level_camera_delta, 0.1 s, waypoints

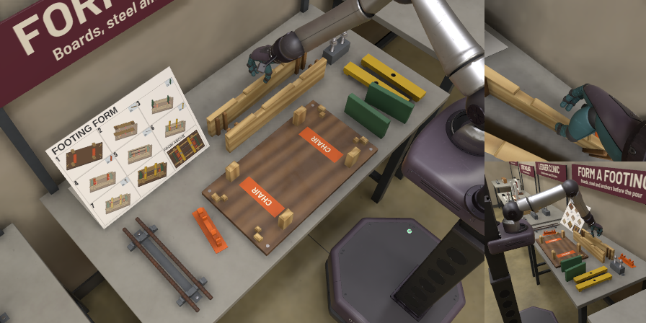R 45 1220 1077, 0 100 0, -69 0 72, 33, tips 15 23 124, 23 70 125, 6 70 125, -10 40 66, -22 39 60. Base. Camera 2154, -1 85 52, 100 1 0

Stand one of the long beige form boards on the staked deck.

R500535501500500500499t500500500i500500500m500500500r500500500l500500500 B500501500
